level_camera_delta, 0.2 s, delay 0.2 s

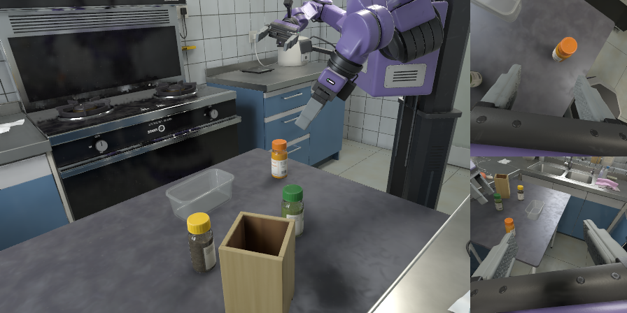R 121 69 1106, -52 27 -81, -84 -31 44, 94. L 155 211 687, -45 85 26, 46 -3 89, 76. Camera 1138, -3 40 92, 100 7 0

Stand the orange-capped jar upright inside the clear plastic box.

R500500500 L466531552495537498500
